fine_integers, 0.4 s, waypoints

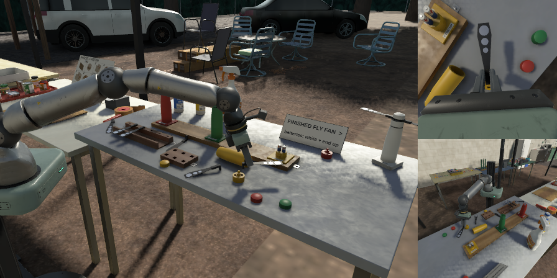R 820 -2 72, 34 2 -94, 4 -100 0, 10. Base. Camera 684 -920 566, 1 91 -41, 100 -1 0
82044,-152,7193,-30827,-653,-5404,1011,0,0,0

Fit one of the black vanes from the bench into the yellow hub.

81866,-16,6413,-30986,-787,-6158,704,7,-4,1
